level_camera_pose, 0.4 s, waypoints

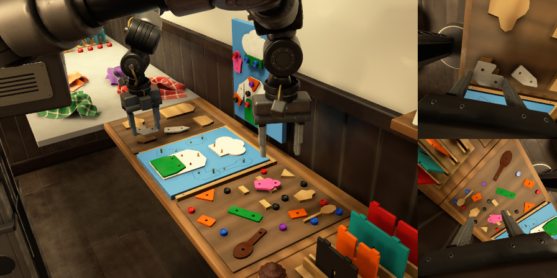R 123 439 741, 0 100 0, -100 0 -2, 60. L -227 551 1101, 0 100 0, 87 0 49, 65. Base. Camera 607, -3 48 88, 100 6 0
R531610435500600500400500498060 L443638525500600500587500549065 B500500500

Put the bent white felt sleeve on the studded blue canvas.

L470634494500600500587500549055
